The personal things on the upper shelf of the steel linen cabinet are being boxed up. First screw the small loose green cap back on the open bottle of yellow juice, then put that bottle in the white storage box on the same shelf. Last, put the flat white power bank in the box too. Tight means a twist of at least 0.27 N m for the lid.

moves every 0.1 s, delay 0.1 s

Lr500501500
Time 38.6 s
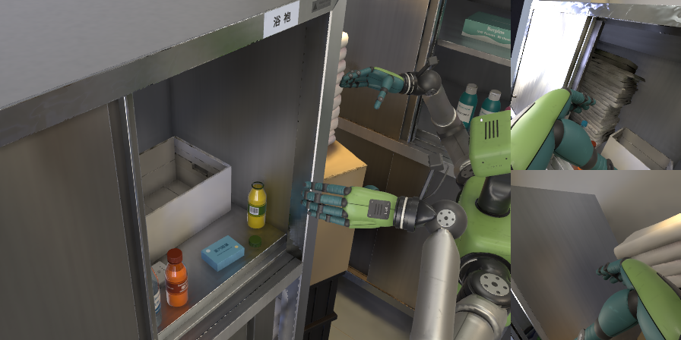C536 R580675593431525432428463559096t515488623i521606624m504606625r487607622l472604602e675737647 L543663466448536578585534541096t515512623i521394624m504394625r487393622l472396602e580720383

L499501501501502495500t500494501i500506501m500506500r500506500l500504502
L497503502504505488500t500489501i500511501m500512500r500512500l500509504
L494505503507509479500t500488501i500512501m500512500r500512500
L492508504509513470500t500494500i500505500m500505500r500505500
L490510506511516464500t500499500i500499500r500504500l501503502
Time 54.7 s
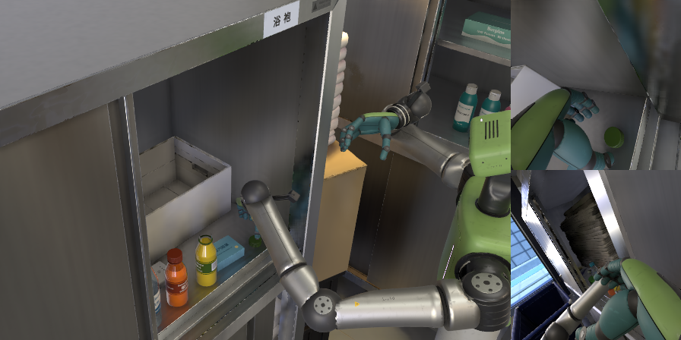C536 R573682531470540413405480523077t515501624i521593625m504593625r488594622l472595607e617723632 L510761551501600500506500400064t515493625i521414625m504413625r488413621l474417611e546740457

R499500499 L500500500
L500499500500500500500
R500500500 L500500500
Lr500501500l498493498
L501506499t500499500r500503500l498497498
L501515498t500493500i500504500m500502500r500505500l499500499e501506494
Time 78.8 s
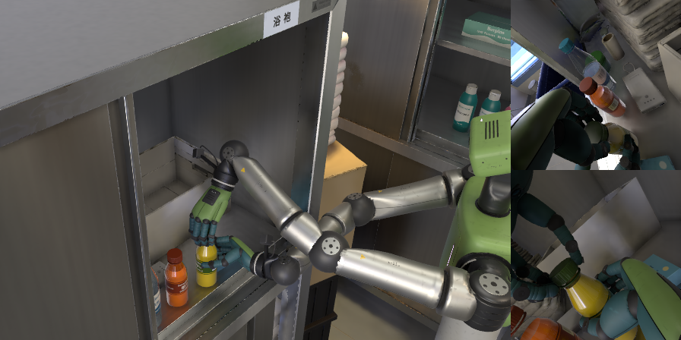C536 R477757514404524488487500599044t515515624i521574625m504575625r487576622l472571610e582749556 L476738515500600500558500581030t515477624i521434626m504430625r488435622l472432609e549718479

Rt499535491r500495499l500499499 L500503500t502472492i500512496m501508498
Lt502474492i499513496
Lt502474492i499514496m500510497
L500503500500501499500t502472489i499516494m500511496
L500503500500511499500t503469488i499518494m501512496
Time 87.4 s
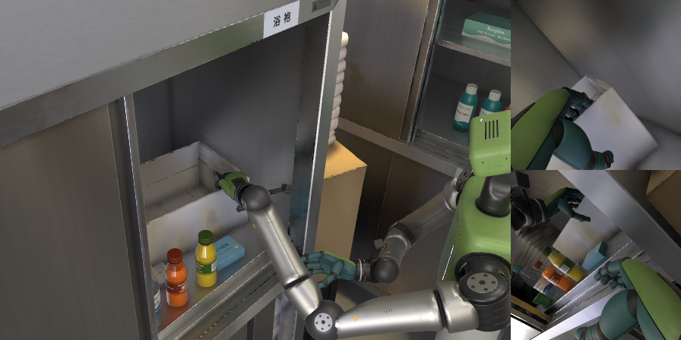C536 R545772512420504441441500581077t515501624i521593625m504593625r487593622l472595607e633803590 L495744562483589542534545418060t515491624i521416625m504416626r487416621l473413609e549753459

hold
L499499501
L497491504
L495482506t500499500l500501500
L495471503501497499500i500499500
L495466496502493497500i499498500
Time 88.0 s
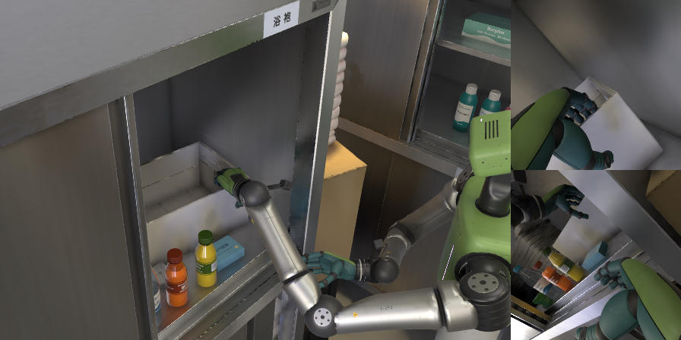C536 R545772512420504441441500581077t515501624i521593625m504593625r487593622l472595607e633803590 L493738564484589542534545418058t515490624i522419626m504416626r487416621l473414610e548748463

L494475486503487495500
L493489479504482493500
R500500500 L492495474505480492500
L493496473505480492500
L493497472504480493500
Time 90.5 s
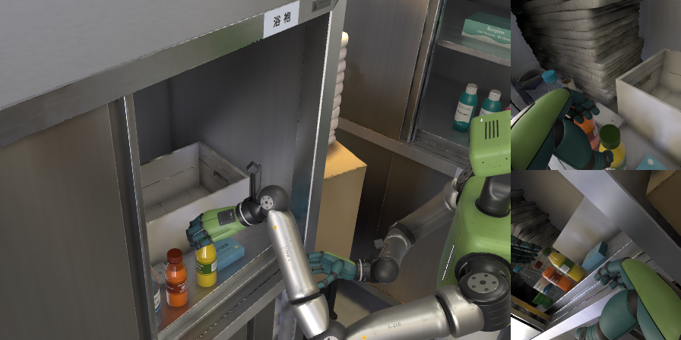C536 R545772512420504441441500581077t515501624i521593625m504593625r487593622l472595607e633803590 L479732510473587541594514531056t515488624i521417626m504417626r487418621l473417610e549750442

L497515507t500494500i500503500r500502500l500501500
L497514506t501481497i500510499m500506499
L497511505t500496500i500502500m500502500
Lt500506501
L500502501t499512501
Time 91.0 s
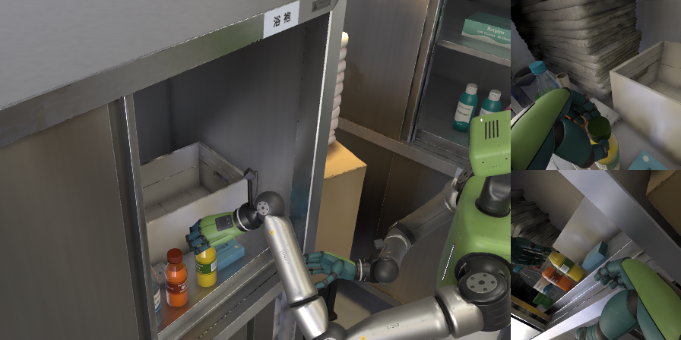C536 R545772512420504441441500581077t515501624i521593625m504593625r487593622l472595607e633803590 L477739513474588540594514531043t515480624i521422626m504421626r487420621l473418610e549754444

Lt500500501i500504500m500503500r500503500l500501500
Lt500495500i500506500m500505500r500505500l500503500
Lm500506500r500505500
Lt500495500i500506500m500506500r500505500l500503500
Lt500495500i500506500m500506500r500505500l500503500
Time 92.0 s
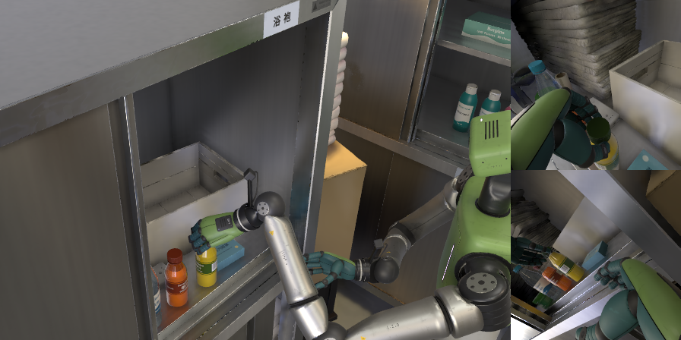C536 R545772512420504441441500581077t515501624i521593625m504593625r487593622l472595607e633803590 L478739513474588540594514532030t515476624i521430626m504432626r487435621l473429610e549754444

Lt503473492m500507497
Li499516496m500508497
hold
Li499517495m501508497
hold
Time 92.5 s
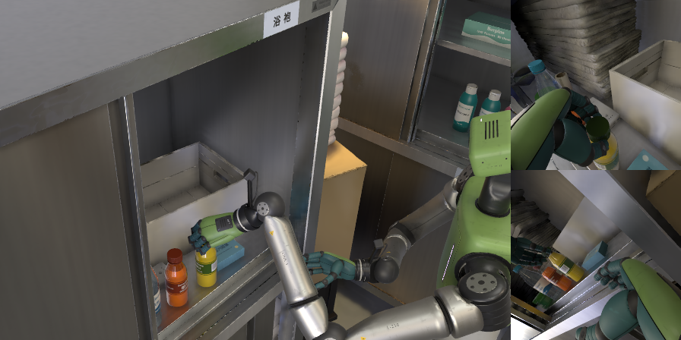C536 R545772512420504441441500581077t515501624i521593625m504593625r487593622l472595607e633803590 L478739513474588540594514532029t514474624i521430626m504432625r487437621l473435610e549754444

hold
hold
L500498500
hold
L500498500
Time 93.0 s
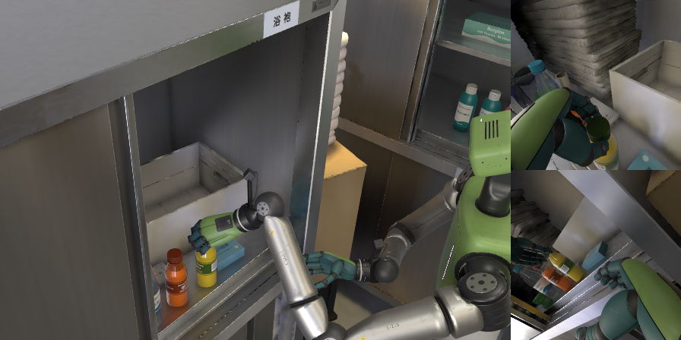C536 R545772512420504441441500581077t515501624i521593625m504593625r487593622l472595607e633803590 L477739513474588540594514532029t514475624i522430626m504432625r487437621l473435610e549754444

hold
hold
hold
L500490500e498492499
L500480500500501500500
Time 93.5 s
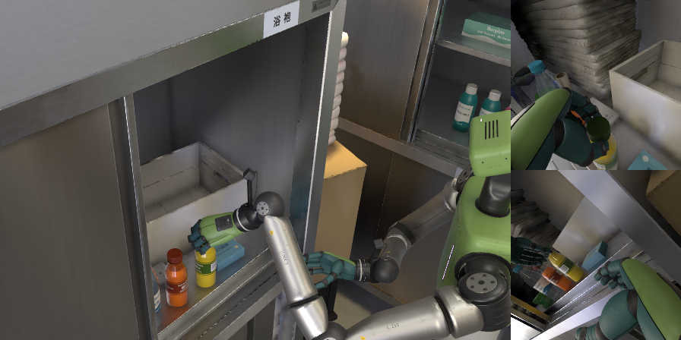C536 R545772512420504441441500581077t515501624i521593625m504593625r487593622l472595607e633803590 L477737513474588540594514531029t514475624i522430626m504432625r487437621l473435610e549752444

L500468501500502501500t505473491i499518495
L500458503501503502500t505469489i499520494m500509497
L500453506502504503500t505466486i499522493m500510496
L499452508502505504500t505465485m500511496
L499453510502505505500t505465486i498523493
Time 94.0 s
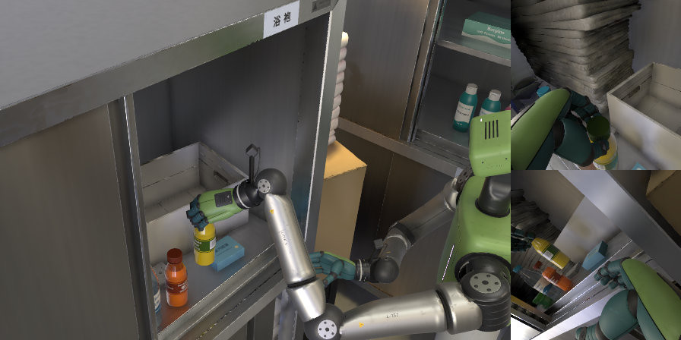C536 R545772512420504441441500581077t515501624i521593625m504593625r487593622l472595607e633803590 L477716516473586544595517526027t515473624i522430626m504432625r487437621l473435610e546740449

L498452511502505505500t505467487i498524492e496470511
L498453513502505505500e497469512
L496456515502505505500e499471516
L490465525502504505500e500474523
L484475534502503504500e502476528
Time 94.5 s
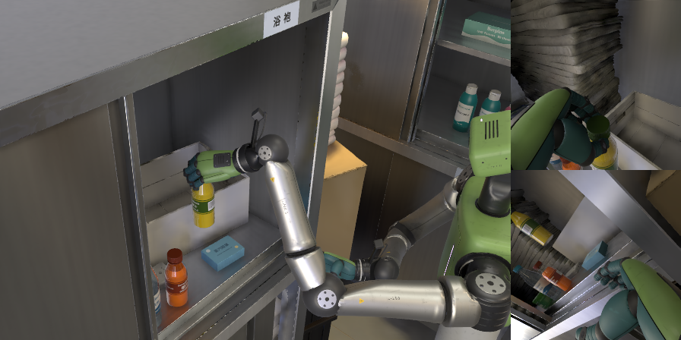C536 R545772512419504441441500581077t515501624i521593625m504593625r487593622l472595607e633803590 L475692525470581550595524518026t516472624i520429626m503433625r487437621l473435610e545724458

L481488540502503503500
L479497541501502503500
L479502540501501502500t502468487
L481502536501501502500
L486501527
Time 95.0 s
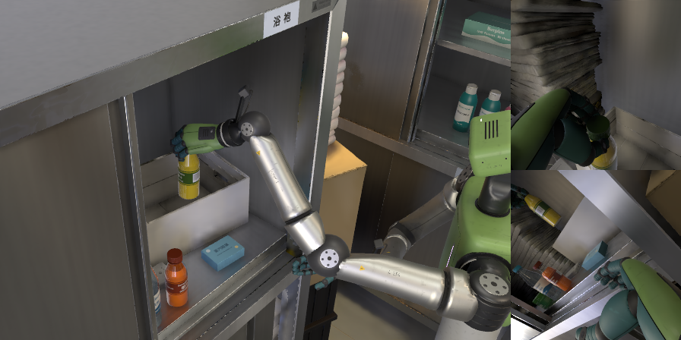C536 R545772512419504441441500581077t515501624i521593625m504593625r487593622l472595607e633803590 L464689547470579553595527514026t516472624i520429626m503433625r487437621l473435610e549713477

L491501517
L495500508500500501500
hold
hold
L500500499
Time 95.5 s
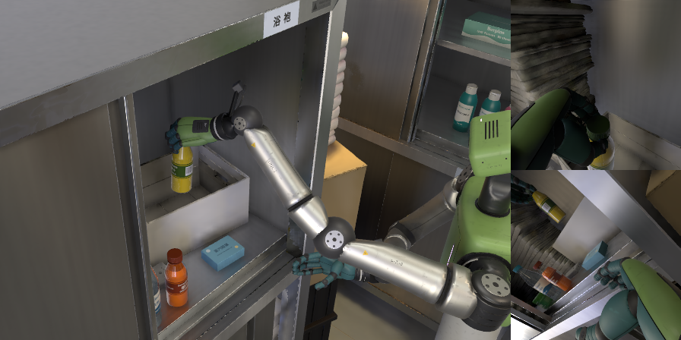C536 R545772512420504441441500581077t515501624i521593625m504593625r487593622l472595607e633803590 L462690552469579553595529513026t515472624i520429626m503433625r487437621l473435610e551709481

hold
hold
hold
L500500500
hold
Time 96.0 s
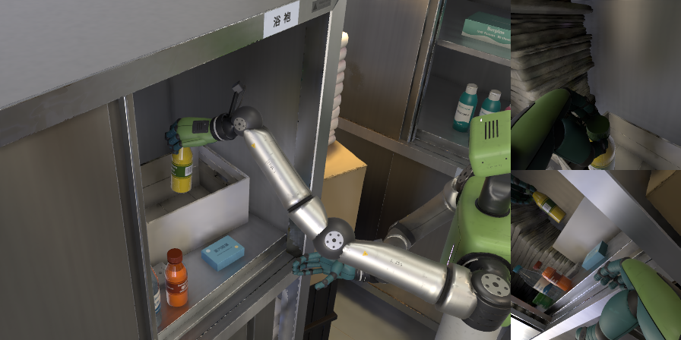C536 R545772512420504441441500581077t515501624i521593625m504593625r487593622l472595607e633803590 L462690552469579553595529513026t515472624i520429626m503433625r487437621l473435610e551710481

hold
hold
L498506503
L494515507
L490527510501501499500
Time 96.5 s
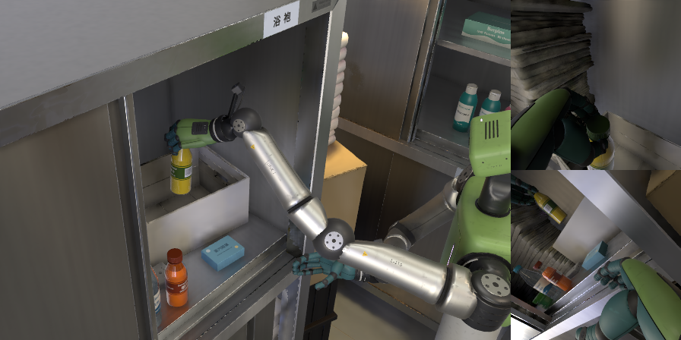C536 R545772512420504441441500581077t515501624i521593625m504593625r487593622l472595607e633803590 L461693553469579553595528513025t514472624i520429626m503434625r487437621l473435610e551711482

L489536510502503499500
L489544507503504498500
L489547503503505497500
L491547502502504497500
L493546501501502497500
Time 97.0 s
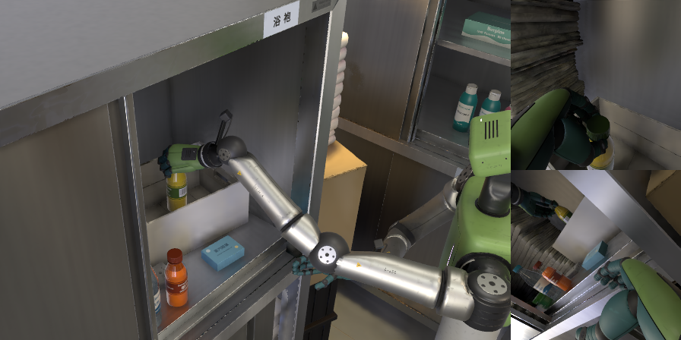C536 R545772512420504441441500581077t515501624i521593625m504593625r487593622l472595607e633803590 L455717557476578558597523508025t514472624i520430626m503434625r487437621l473435610e550725482

L496539501500501497500
L497533501499500498500e499514497
L498522501499500499500
L500514500t505469488i500525491m502508497
L500510500
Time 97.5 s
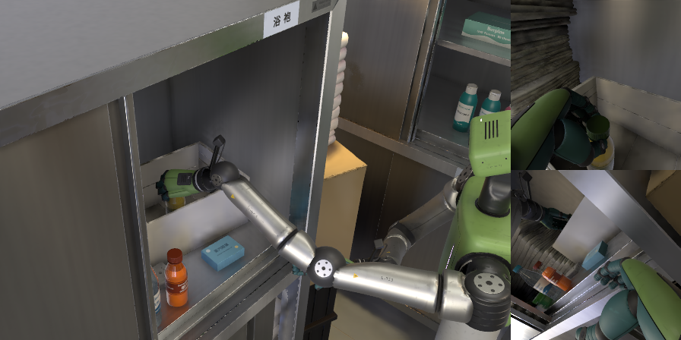C536 R545772512420504441441500581077t515501624i521593625m504593625r487593622l472595607e633803590 L454734558480579557598520507025t514472624i521430626m503434625r487437621l473435610e549733481

L500509500
L500507500
L501506500
hold
hold
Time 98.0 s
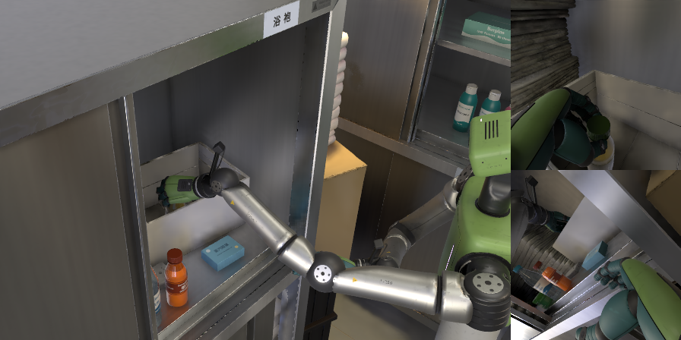C536 R545772512420504441441500581077t515501624i521593625m504593625r487593622l472595607e633803590 L454738558480579557598520507025t513472624i522430626m505434625r487437621l473435610e549735480

L500499499
Lt507469487
hold
L501501500
L501502500
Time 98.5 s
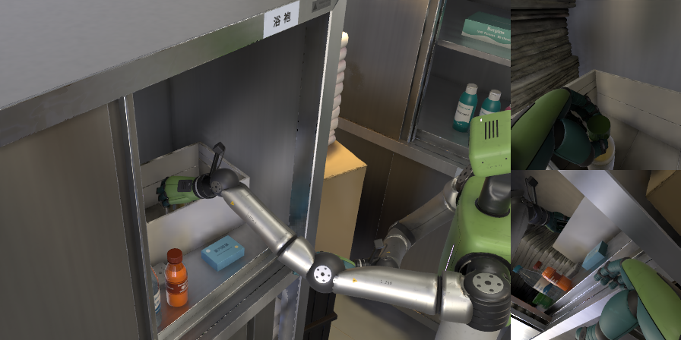C536 R545772512420504441441500581077t515501624i521593625m504593625r487593622l472595607e633803590 L454738558480579557598520507025t515472624i522430626m505434625r487437621l473435610e549736480

L500503500
L500504500
L500499500
hold
hold
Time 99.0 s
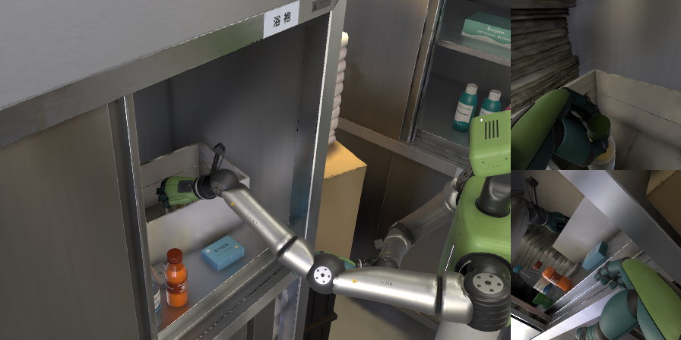C536 R545772512420504441441500581077t515501624i521593625m504593625r487593622l472595607e633803590 L453738558480579557598520507025t516472623i523430626m505434625r487437621l473435610e549736480

hold
Lt505470489i497526491m500508498
hold
L500500501t503481494i499516495m500505498
Lt500496499i501503500m501500500
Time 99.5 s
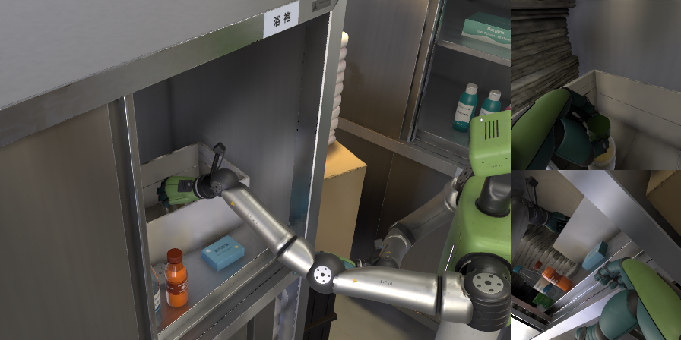C536 R545772512420504441441500581077t515501624i521593625m504593625r487593622l472595607e633803590 L453738558479579557598521507025t516473624i520430625m504435625r487437621l473435610e549736480

Lt499500500i501499500m501498500r500499500l500499500
Lt499500499i501498500m500498500r500498500l500498500
Lt500501500i501498500m500498500r500497500l500497500
Lt500501500i501498500m500497500r500497500l500497500
Lt500508500i500494500m500492500r500489500l500490500
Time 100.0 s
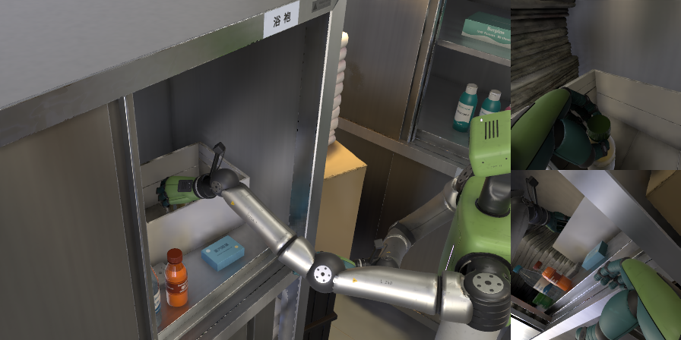C536 R545772512420504441441500581077t515501624i521593625m504593625r487593622l472595607e633803590 L454738558480579557598520507032t516475624i522427626m505431625r487434621l473432610e549736480

Lt500515500i499489500m500487500r500485500l500485500
Lt499516500i499492500m499490501l500486499
Lt499507500i499498499m499495500r500493500
Lt499500500
Li500501500
